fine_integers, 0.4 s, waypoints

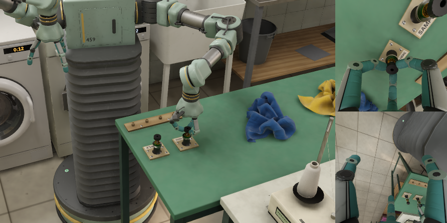R 263 -193 258, 0 0 -100, 0 100 0, 142, tips 0 -82 147, 71 41 147, -71 41 147. L 522 257 64, 0 0 -100, -30 -95 0, 21, tips 0 20 132, 12 -11 131, -19 -5 132. Camera 1793 -159 1118, -78 21 -59, 23 97 4
26263,-19333,25805,-14,-31393,10,14210,0,-8183,14668,7069,4080,14675,-7071,4080,14674,52152,25679,6440,-31041,4793,68,2090,0,1966,13165,1176,-1150,13132,-1850,-529,13172

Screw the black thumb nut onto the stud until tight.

26219,-19305,25821,-11,-31394,25,14210,0,-8180,14669,7068,4079,14675,-7068,4079,14675,52021,25685,6320,-31012,4919,93,2946,0,2430,13163,1724,-1235,13125,-2046,-880,13172
